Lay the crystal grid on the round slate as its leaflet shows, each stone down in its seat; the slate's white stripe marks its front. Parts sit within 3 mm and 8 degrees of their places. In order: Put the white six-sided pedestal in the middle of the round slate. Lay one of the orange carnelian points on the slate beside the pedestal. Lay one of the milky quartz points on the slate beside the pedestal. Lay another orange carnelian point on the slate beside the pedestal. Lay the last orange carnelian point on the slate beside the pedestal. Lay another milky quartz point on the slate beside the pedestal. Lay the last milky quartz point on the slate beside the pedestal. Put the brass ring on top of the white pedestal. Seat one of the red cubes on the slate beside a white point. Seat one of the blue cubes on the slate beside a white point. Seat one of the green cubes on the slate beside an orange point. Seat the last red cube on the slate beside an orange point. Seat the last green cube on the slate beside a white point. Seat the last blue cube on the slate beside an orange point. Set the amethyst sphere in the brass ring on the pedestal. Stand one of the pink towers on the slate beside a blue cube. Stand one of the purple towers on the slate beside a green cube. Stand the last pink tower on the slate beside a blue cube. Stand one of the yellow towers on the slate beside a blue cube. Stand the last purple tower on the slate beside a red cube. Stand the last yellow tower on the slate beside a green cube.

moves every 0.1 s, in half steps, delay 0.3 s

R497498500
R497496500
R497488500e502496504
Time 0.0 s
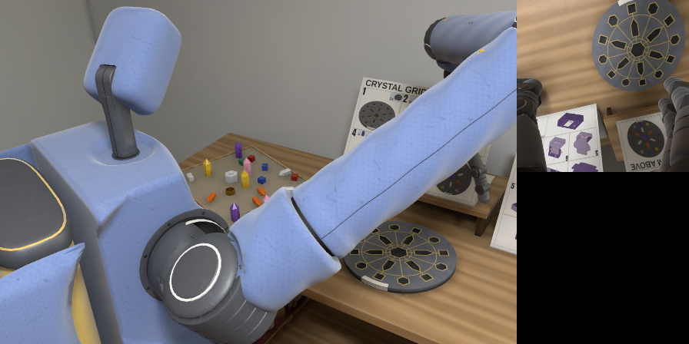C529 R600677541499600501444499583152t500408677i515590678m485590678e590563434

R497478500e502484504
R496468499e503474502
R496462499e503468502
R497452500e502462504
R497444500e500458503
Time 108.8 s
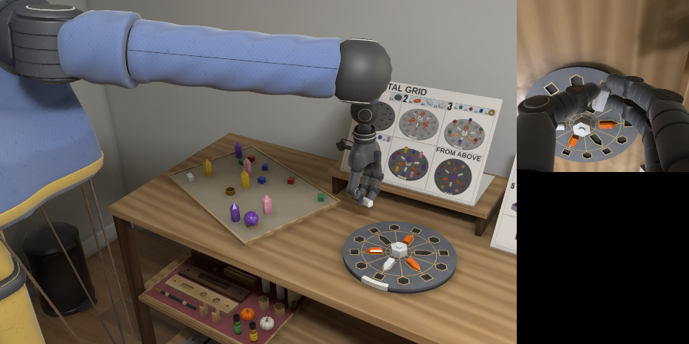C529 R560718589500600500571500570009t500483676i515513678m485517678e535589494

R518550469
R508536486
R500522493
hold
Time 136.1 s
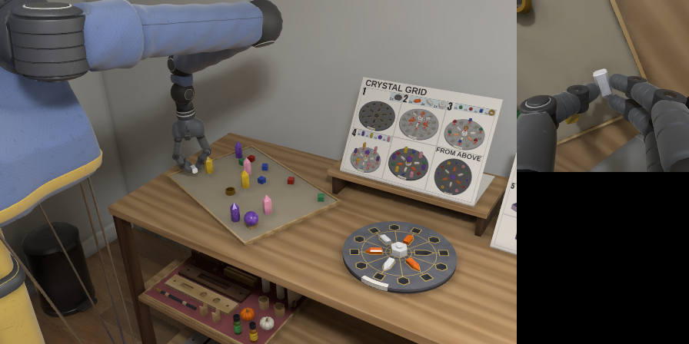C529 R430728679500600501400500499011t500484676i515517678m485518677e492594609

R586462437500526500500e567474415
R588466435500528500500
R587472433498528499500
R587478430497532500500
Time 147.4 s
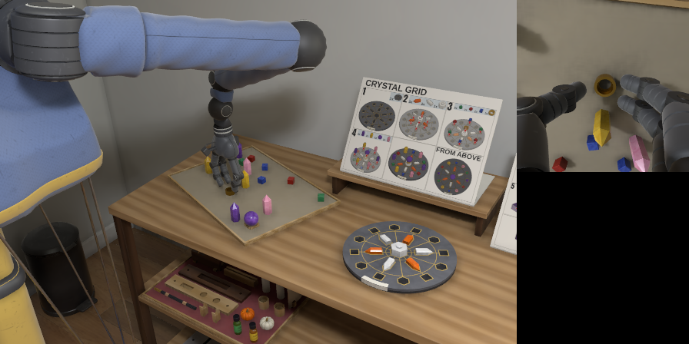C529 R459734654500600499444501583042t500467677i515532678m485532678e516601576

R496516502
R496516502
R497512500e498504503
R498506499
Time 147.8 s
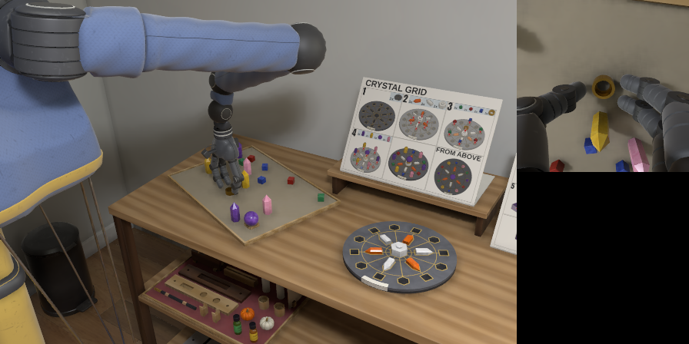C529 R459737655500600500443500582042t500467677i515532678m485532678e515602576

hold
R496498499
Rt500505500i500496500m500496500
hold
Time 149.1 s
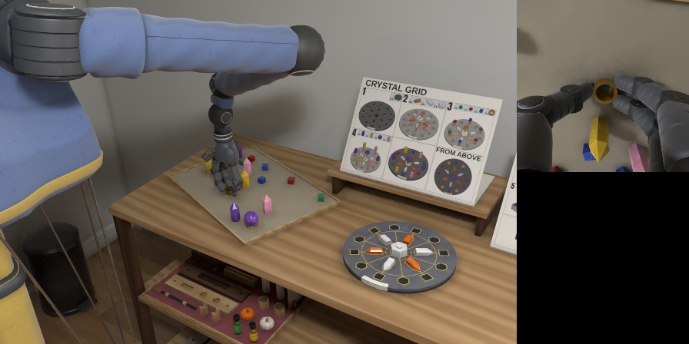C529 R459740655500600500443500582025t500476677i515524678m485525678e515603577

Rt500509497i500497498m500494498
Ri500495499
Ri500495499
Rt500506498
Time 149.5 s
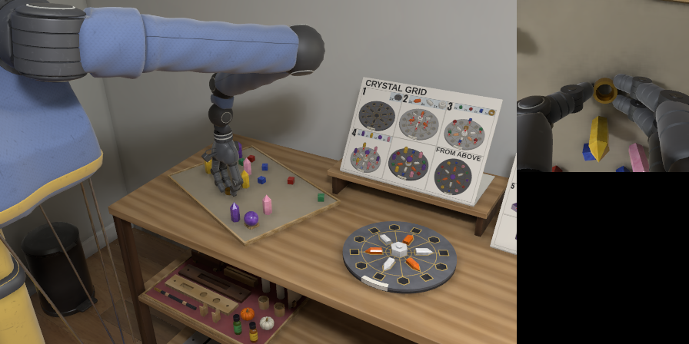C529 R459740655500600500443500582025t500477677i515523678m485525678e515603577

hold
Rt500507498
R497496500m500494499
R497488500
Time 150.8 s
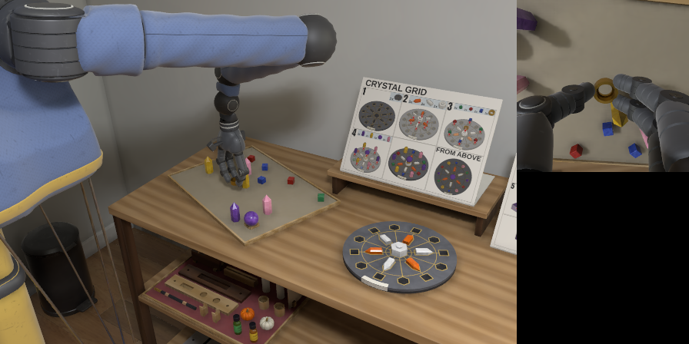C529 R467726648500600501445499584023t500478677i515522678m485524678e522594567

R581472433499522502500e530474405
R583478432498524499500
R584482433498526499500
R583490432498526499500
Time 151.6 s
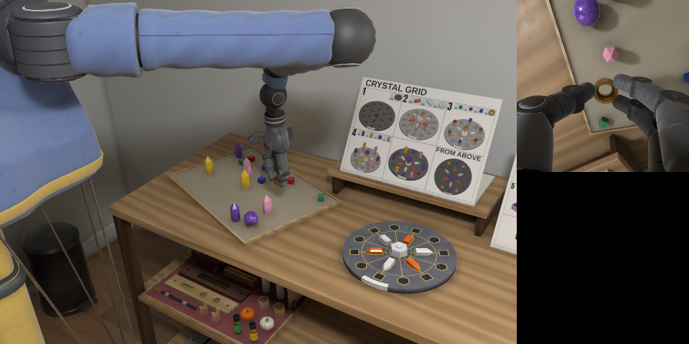C529 R502714620500600500473500596022t500478676i515522678m485524678e535584527

R584488430498526499500e501492418
R584486430498526499500e498492422
R584486430500526500500e496494425
R583488432500524500500e494496431
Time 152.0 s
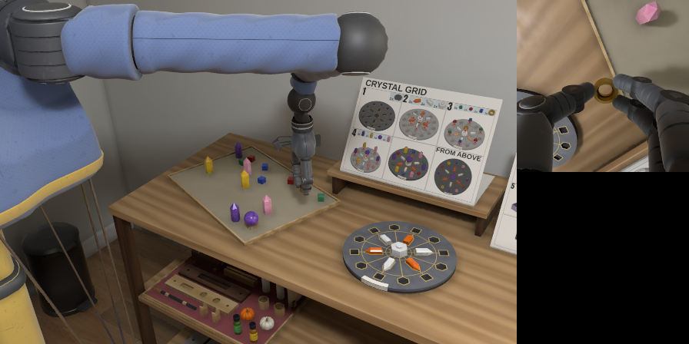C529 R521713605500600500493500600022t500478676i515522678m485524678e536581509

R582492429500524497500e493492435
R582498429500522497500
R581504431498522499500
R581510431500520500500
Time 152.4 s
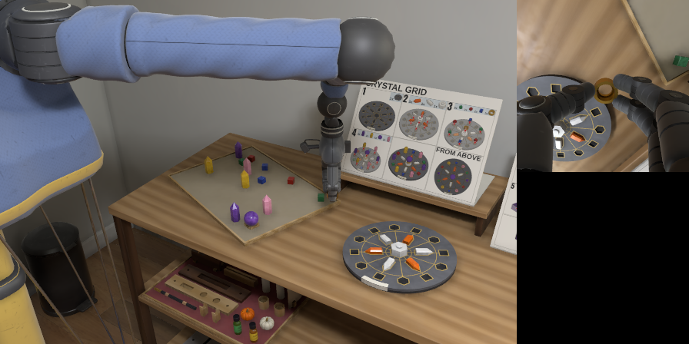C529 R539711590499600500512500599022t500478676i515522678m485524678e535579492

R578524431501520498500e491508461
R574534433500518497500e493510475
R568540441500514497500e497516490
R558546448500508497500
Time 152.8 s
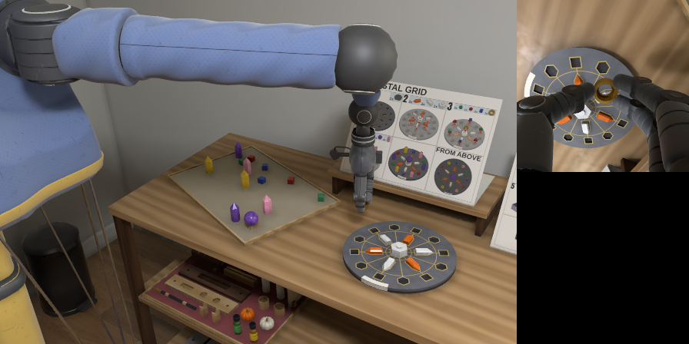C529 R557712575499600500528500596022t500478676i515522678m485524678e534579480

R544546460
R529540474
R513532485
R504518495
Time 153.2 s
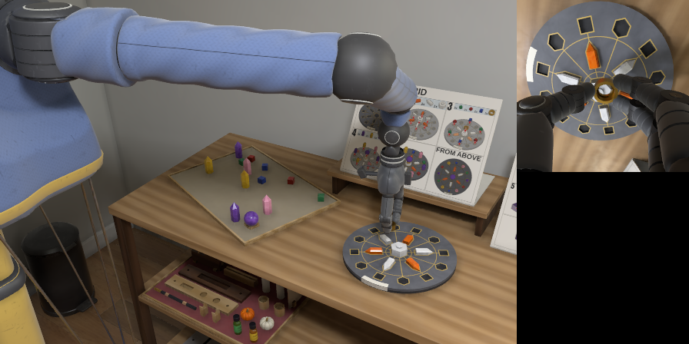C529 R573722562500600500537500593022t500478676i515522678m485524678e532582476

R498506499
R496500499500500500500m500492497
hold
hold
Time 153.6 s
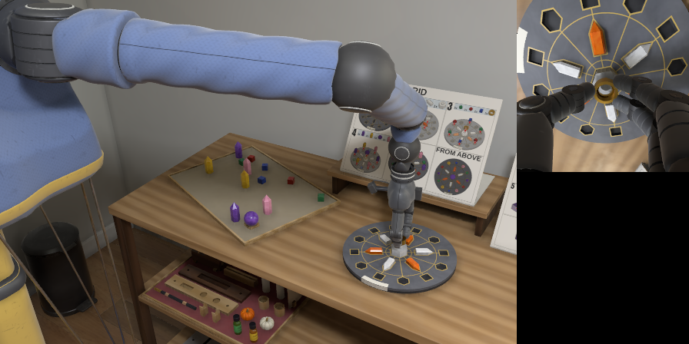C529 R577729558500600500538500593022t500478676i515522678m485524678e532585477

hold
R498498503
R498502503
R498504503
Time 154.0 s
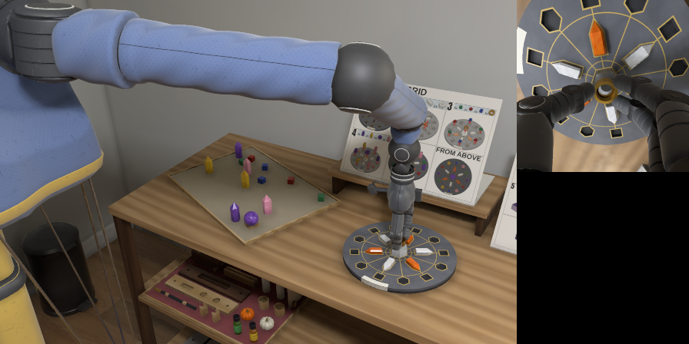C529 R577730558500600500538500593022t500478676i515522678m485524678e532586477

R497506500501502498500
R497504500
R497504498
R497502500
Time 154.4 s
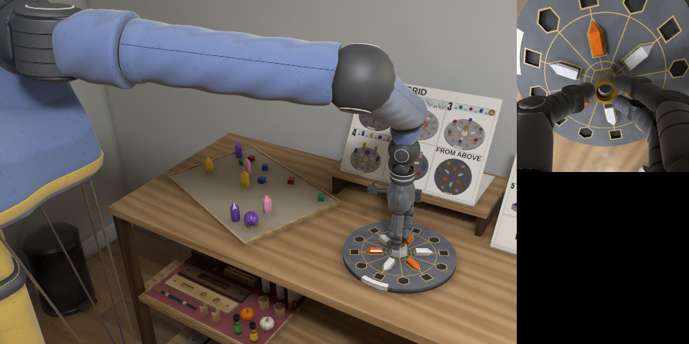C529 R577731558500600500537500593022t500478676i515522678m485524678e532586478

hold
R497498500
R497500500
hold
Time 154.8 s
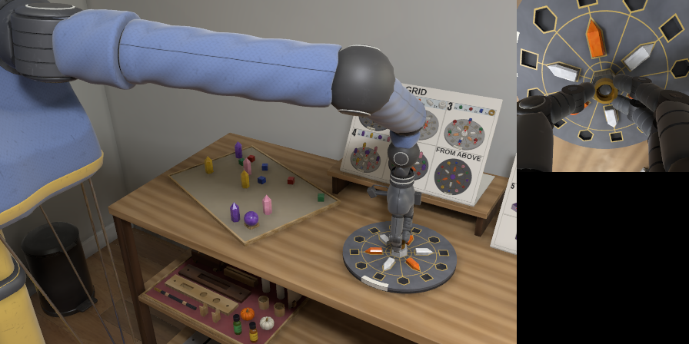C529 R577733558500600500538500592022t500478676i515522678m485524678e532587478

hold
hold
hold
hold
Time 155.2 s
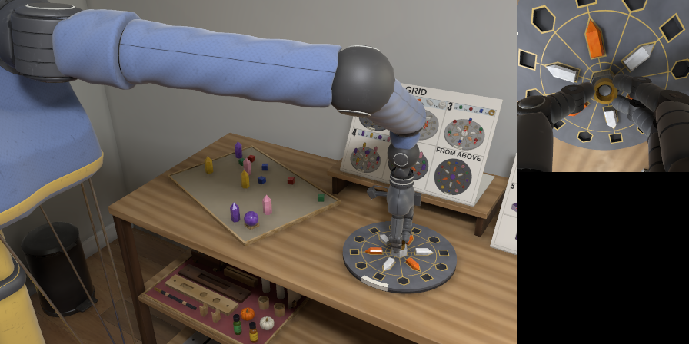C529 R577733559501600500538500592022t500478676i515522677m485524677e532587478

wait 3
Rt500505499i500496499m500495499
Rt500501500i500499500m500499500
Rt500499500i500501500m500501500
Rt500498500i500503500m500502500
Rt500497500i500504500m500504500
Rt500493500i500506500m500506500
hold
Rm500502500
hold
hold
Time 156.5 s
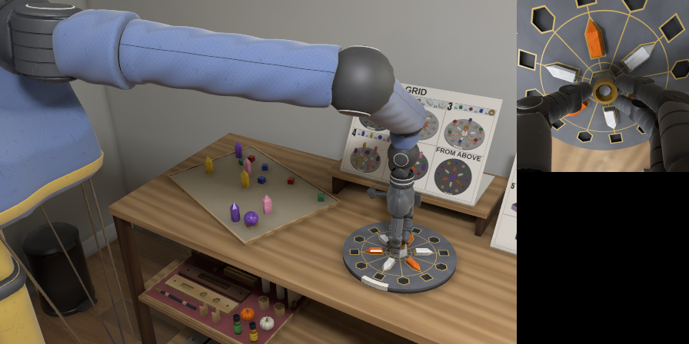C529 R577733559500600500538500592031t500473677i515526678m485528678e532587478

hold
R498494499
R498492499
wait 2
R496486499
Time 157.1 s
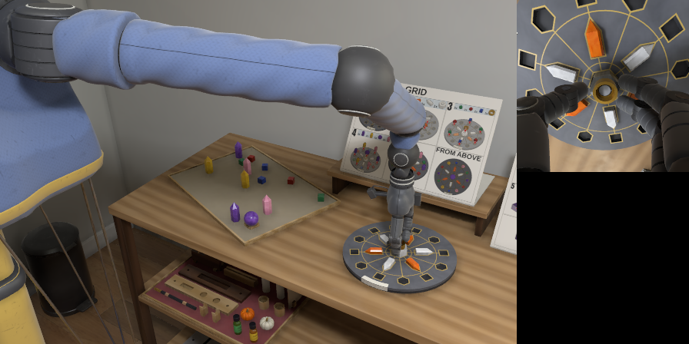C529 R577733559501600500538500592038t500469677i515529678m485530678e532587478

R496476502
R491458508
R484442518499498502500t500504499i500497500m500496500
R470432537499494502500t500503499i500499500m500499500
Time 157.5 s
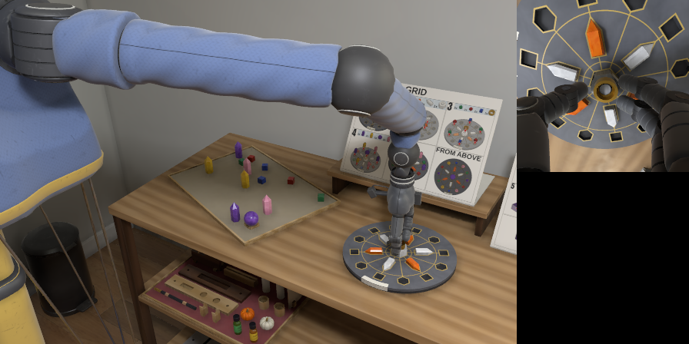C529 R577732558501600500538500592038t500469677i515529678m485530678e532587477

R456434557499490502500t500506498i500497499m500497499
R447440575500482500500t500501500i500501500m500500501e510480540
R441448583500476500500t500503500i500498500m500498500e512482551
R437460588499470502500t500499501i500499501e512486564
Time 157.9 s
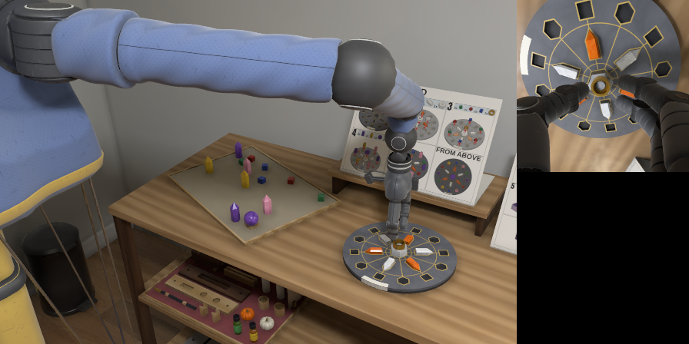C529 R574722562500600500537500593034t500471676i515528678m485528678e532583476

R436472590499466502500t500501500i500499500
R437482592499464502500t500499500i500499500m500499500
R436490590499462502500t500499500i500499500
R436494590500462500500e507502588
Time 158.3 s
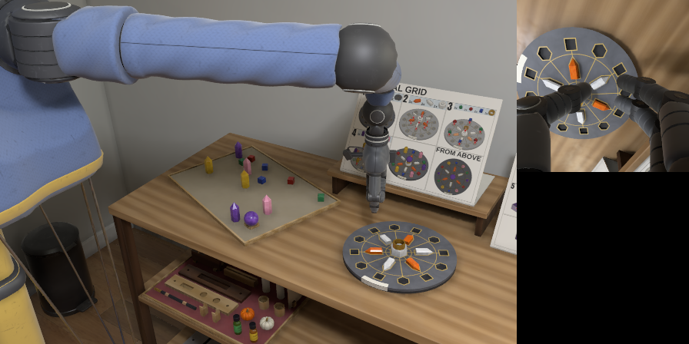C529 R563711579500600500521500598030t500474676i515526678m485527678e534579485

R436496590500462500500e503498587
R432496589500462500500e501502590
R431494591500462500500e497502588
R427498588500464500500e495508588
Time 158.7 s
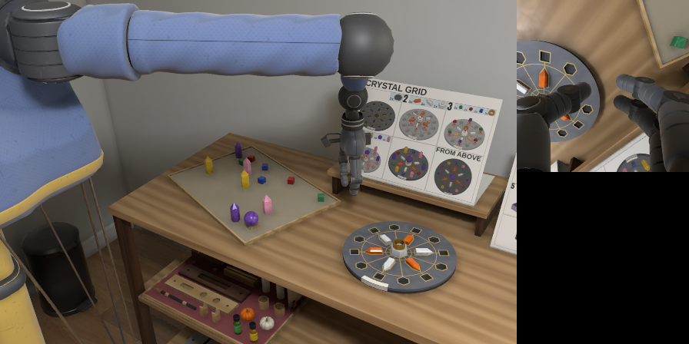C529 R551709596500600500497500600030t500473676i515526678m485526678e536578501

R429494589502466501500e492504588
R431498591502468501500e488506593
R433504590500470500500e484510593
R438512594500470500500e479514596
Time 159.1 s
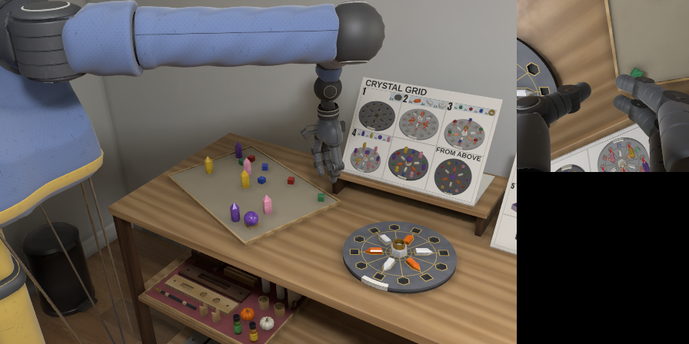C529 R536709618500600499466501594030t500473676i515525678m485526678e536578520

R443522594500472500500e474518600
R450534595500474500500e468526601
R458546591501476498500e464534600
R468556581501482498500
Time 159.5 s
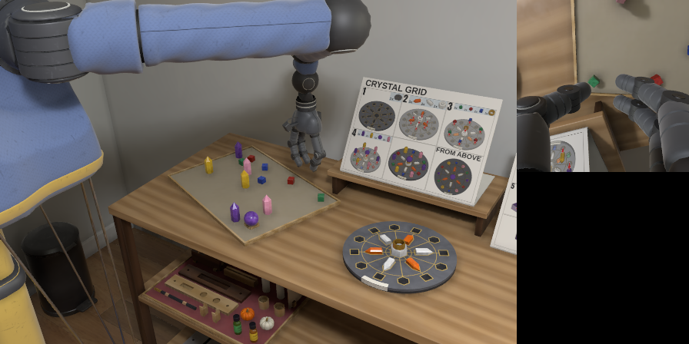C529 R522710638500600499445501584030t500473676i515525678m485526678e533579541

R475560568503488500500
R484558548
R492550531501498498500
R495536516
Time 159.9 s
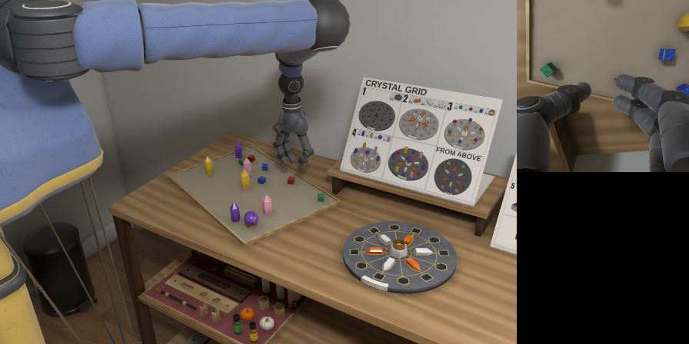C529 R513720657500600499432501573030t500473676i515525678m485526678e525585562

R498520506
R497508500
hold
hold
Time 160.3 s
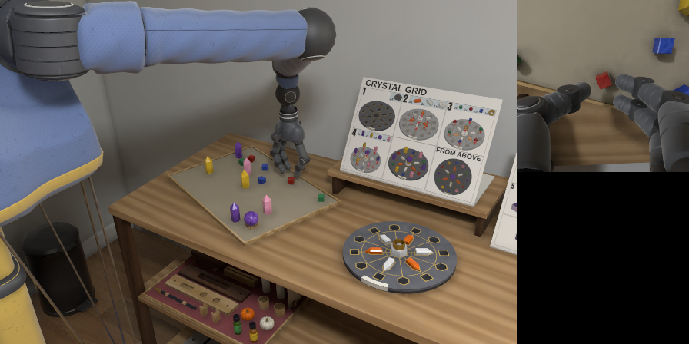C529 R511732665500600499430501571030t500473676i515525678m485526678e520593571

hold
R497502500
R498510499502502501500
R498516499
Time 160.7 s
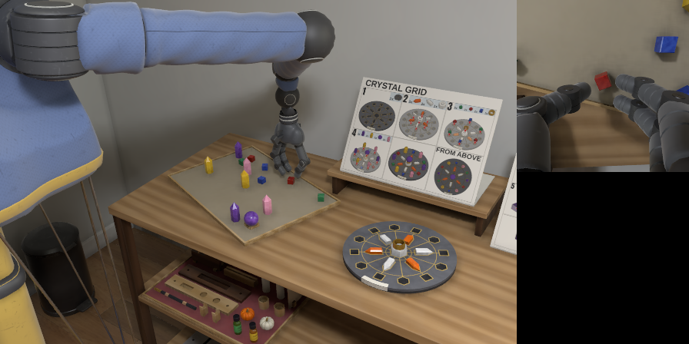C529 R511733665500600499430500571030t500473676i515525678m485526678e520594571

R498516499
R497514500501500498500e493508512
R497512500e495504506
Re496508505
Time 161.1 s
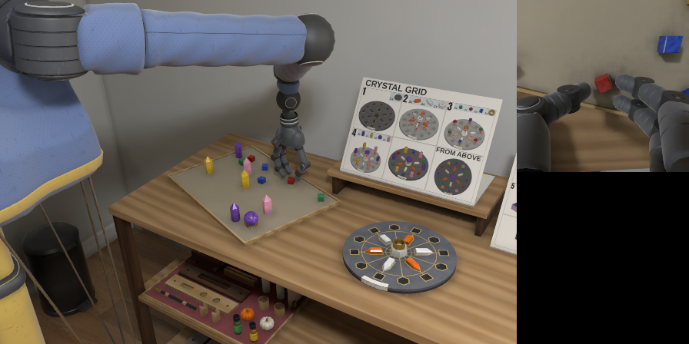C529 R511736665499600500430499572030t500473676i515525678m485526678e520596571

R498500499
hold
Rt500503500i500497500m500496500
Rt500504500i500496500
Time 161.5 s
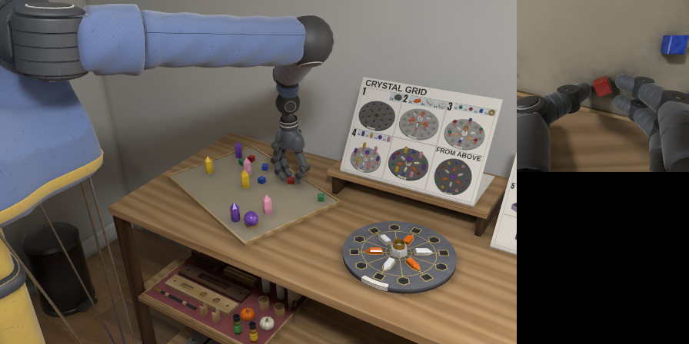C529 R511738666500600500430500572030t500473676i515525678m485526678e519597572

Ri500496500m500496500
Rt500504500i500496500m500496500
Rt500504500i500496500m500496500
Ri500496500m500496500
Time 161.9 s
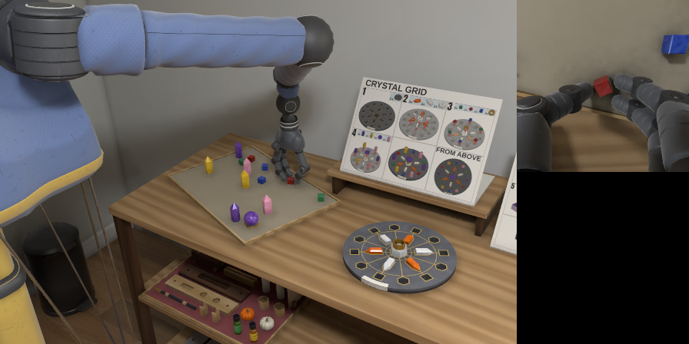C529 R512738665500600500430500572026t500475676i515523678m485523678e519597571

Rt500504500i500496500m500496500
Rt500504500i500496500m500496500
Rt500499500i500501500m500496500
Rt500498500i500501500m500495500
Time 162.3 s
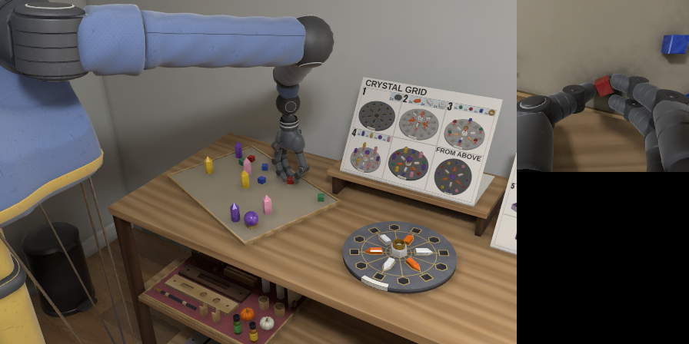C529 R511738665500600500430500572017t500480676i515519678m485519678e519597572

Rm500495500
Rm500495500
Rm500495500
Rm500495500
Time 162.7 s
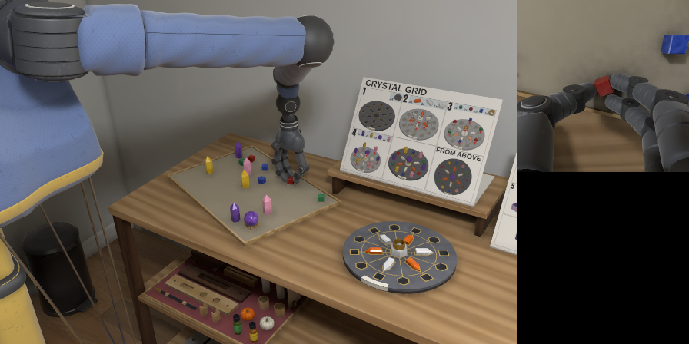C529 R511738665500600500430500572014t500479676i515519678m485513678e519597572

Rt500503499i500497499m500499499
Rt500503500i500496500m500498500
Rt500504500i500495500
Rt500501500i500499500m500499500
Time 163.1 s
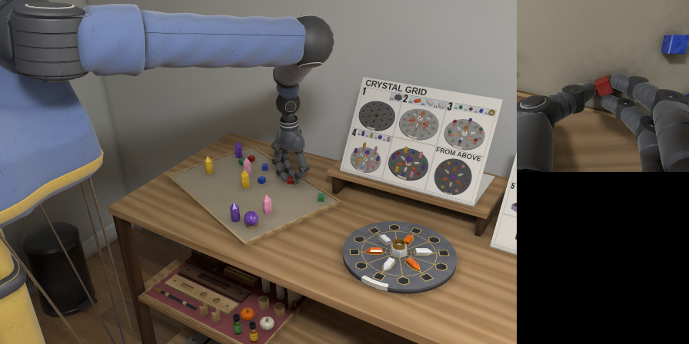C529 R511738665500600500430500572012t500479676i515519678m485508678e519597572

Rt500503499i500498499m500498499
Rt500506497i500495497m500496498
hold
Rt500507497i500493497m500495498
Rt500504499i500495499m500498500
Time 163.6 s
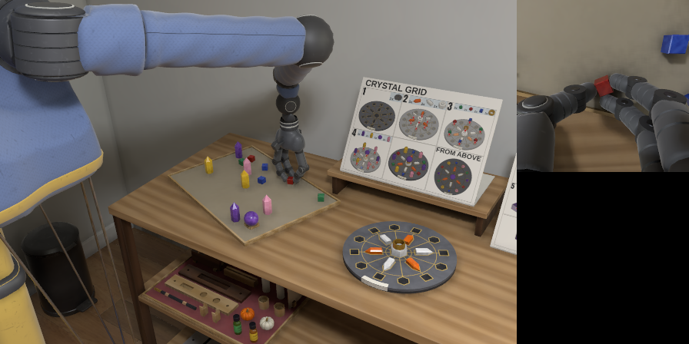C529 R511738665500600500430500572009t500481677i515518679m485507678e519597572

hold
hold
R497488500i500494498
R498476499
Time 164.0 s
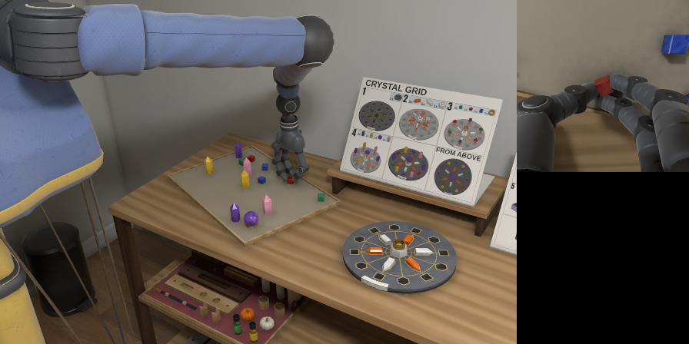C529 R511738665500600500430500572006t500482676i515518678m485504677e519597572

R499458492
R500444483
R503430465500498500500
R510424446499494502500t500505498i500493498m500498499e531450448
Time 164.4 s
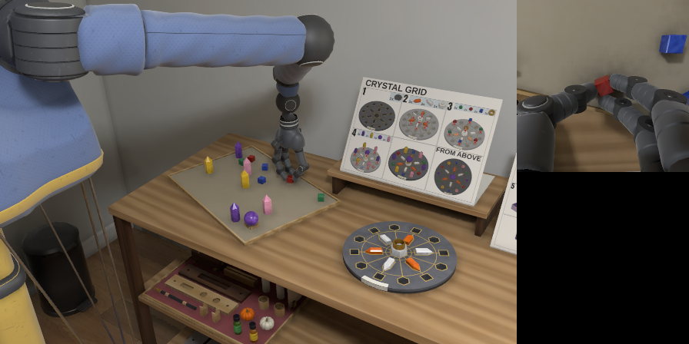C529 R512736665500600500430500572007t500482676i515517678m485505677e520596571

R519426427499488502500i500494498
R526434417497484500500t500506498i500493498
R535448412497480500500m500497499
R544460410499474502500t500507498e527466416
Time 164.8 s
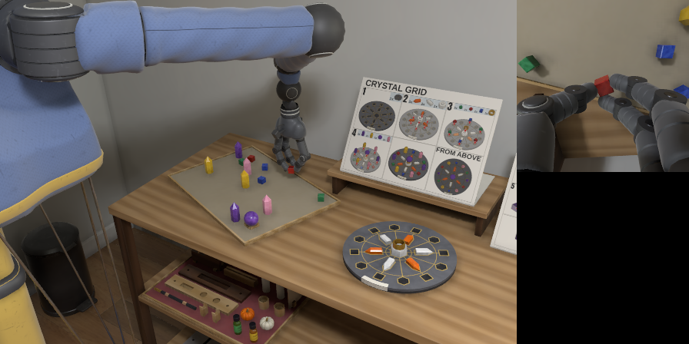C529 R513723658500600501429499570007t500482676i515517678m485505677e525587562

R557476410499470502500i500492497e523470415
R563488412497468500500e517478426
R567498415497466500500i500491497e513488428
R568506418499466502500e511492431
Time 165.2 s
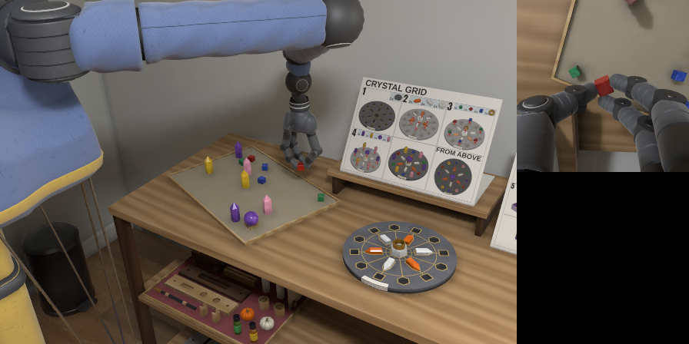C529 R521712640500600501419500559006t500482676i515517678m485504677e532577543

R571508418500468500500e510492433
R571510418500470500500e508496436
R568514418500474500500e507502440
R568520418498476499500e504504448
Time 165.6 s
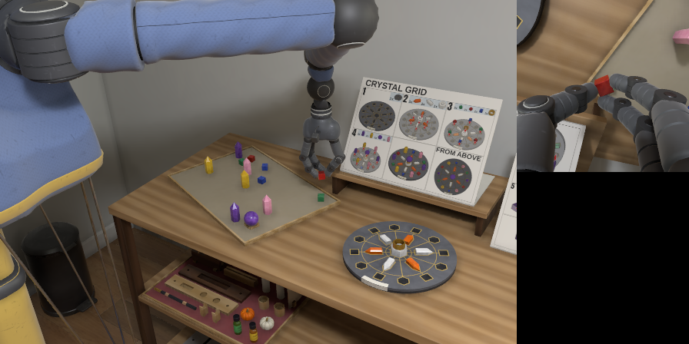C529 R535712622500600500407500538006t500482676i515517678m485504677e536573527

R566530424498478499500
R567538430500480500500
R561546438501484498500e501522476
R553552445501490498500e499526484
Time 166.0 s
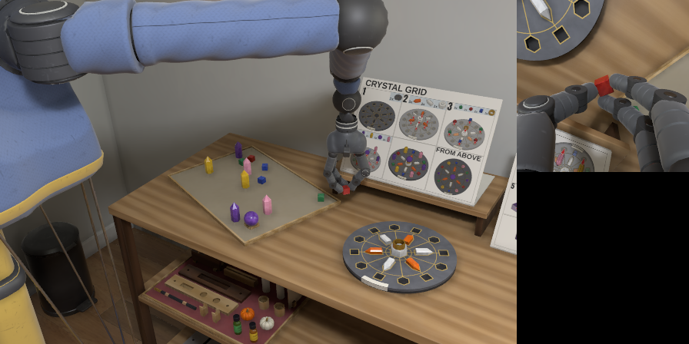C529 R550716605500600500402500518006t500482676i515517678m485504677e537572513

R536548465e500530500
R521546475500498497500
R510532490
R502518497
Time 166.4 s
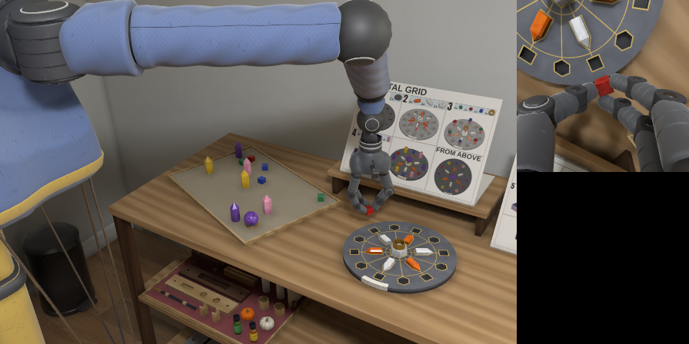C529 R564726591499600500400499506006t500482676i515517678m485504677e537575506

R498508499t500505499i500493498m500499500
hold
Rt500505498
hold
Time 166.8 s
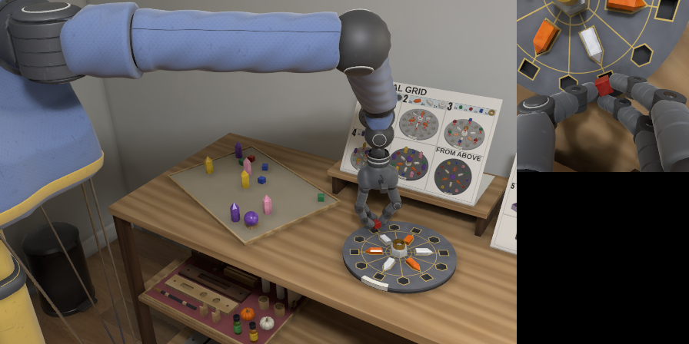C529 R568734588500600500400500505006t500482676i515517678m485504677e536580507

R496496499
R493498500500502500500
R489500502
R490504503502502501500
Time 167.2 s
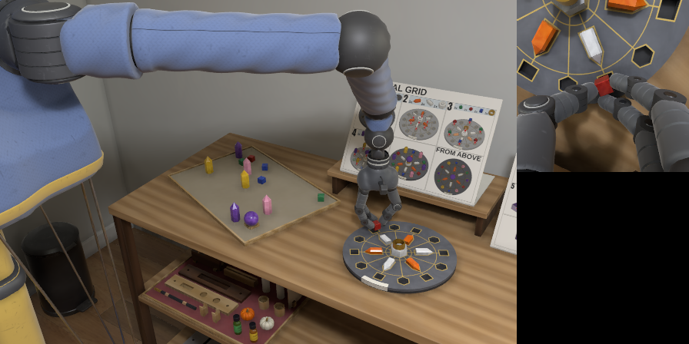C529 R568734588500600500400500505006t500482676i515517679m485505678e536580507

R494506501
R498506499
R497504500
R497504500
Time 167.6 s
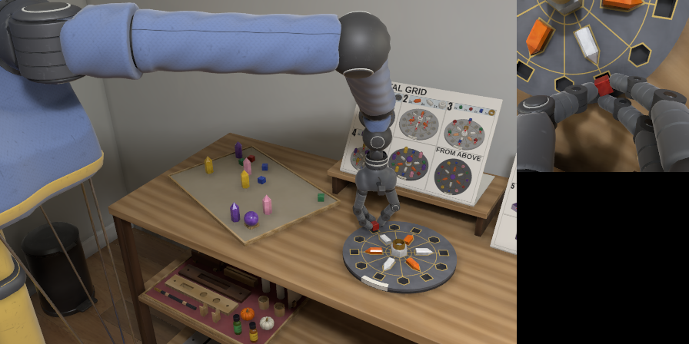C529 R566735588500600500400500506006t500482676i515517679m485504678e536581507

R496502499
R497496500t500506498i500492497
R497496500t500507498m500498499
hold
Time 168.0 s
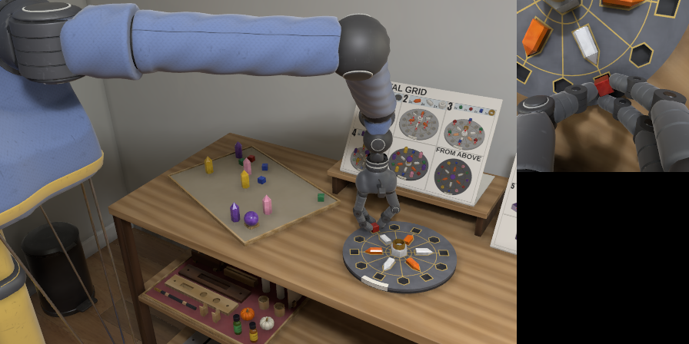C529 R567737588500600501400500507006t500482676i515517678m485504678e536582507

hold
hold
hold
hold
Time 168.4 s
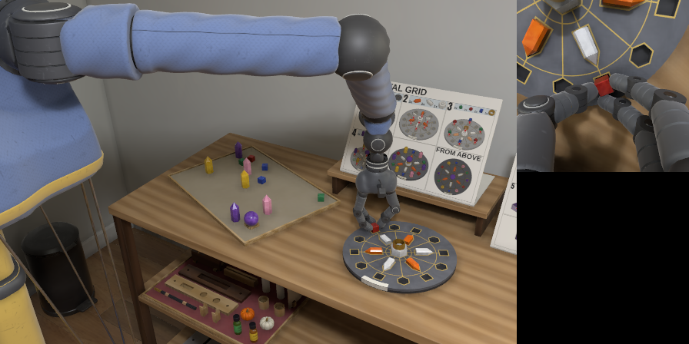C529 R567737588500600501400500507006t500482676i515517678m485504678e536582507

R497494500
R496492499
hold
R496498499498498499500t500504498i500493497m500500499
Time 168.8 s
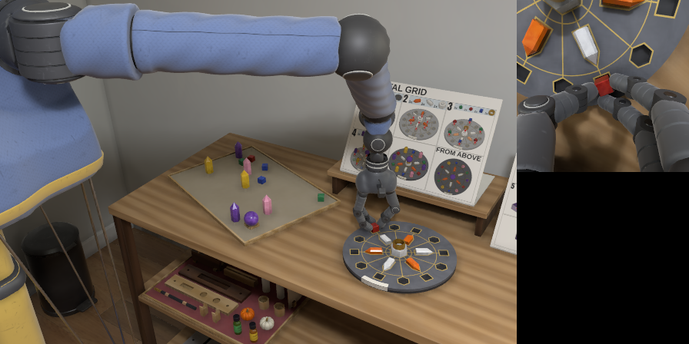C529 R567737588500600501400500507006t500482676i515517678m485504678e536582507

R496502499
R497502500
R498502499t500505498
R497502500
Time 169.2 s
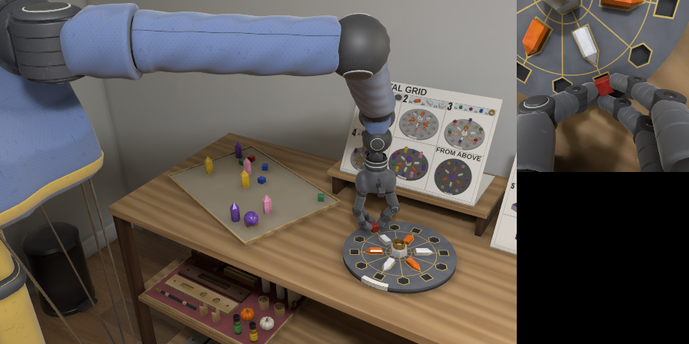C529 R566736588500600500400500506006t500482676i515517678m485504677e536582507

R497504500t500506498i500492498
R497496500t500507497i500492497m500499500
hold
Rt500507498m500496499
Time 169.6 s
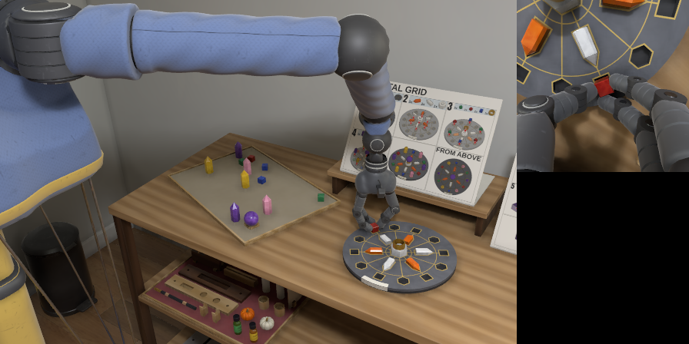C529 R566737588500600500400500506006t500482676i515517678m485504677e536582508

Ri500491497
hold
hold
R497494500t500505498m500501500
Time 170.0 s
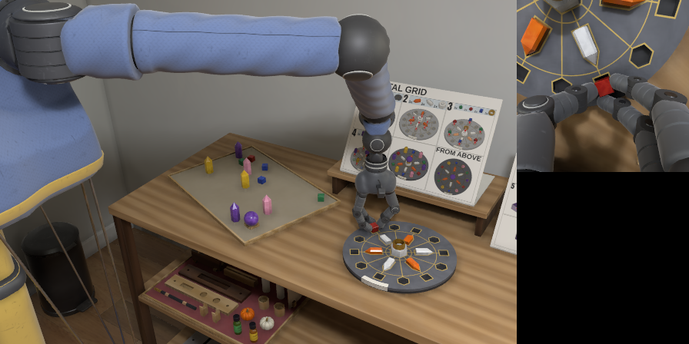C529 R566737588500600500400500506005t500483676i515517678m485503676e536582507

R497492500t500504499i500493498
hold
R497496498500498500500
R498498496500496500500
